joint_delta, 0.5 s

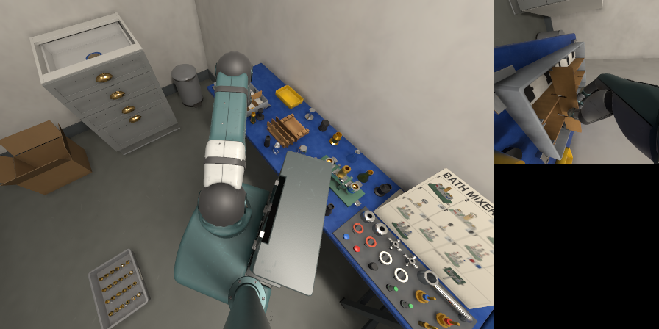R joints 75 65 86 -28 -54, 223 -688 67, -35 -59 -73, 82 -57 7, 0, tips 15 41 123, 21 55 125, 4 56 125. Torso joints 703. Base. Head -71 62. Camera -39 112 856, 15 -44 -88, -95 -33 0

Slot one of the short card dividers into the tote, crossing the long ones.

R500525484491500500t500508497i500496499m500498499 B500500500 E501500
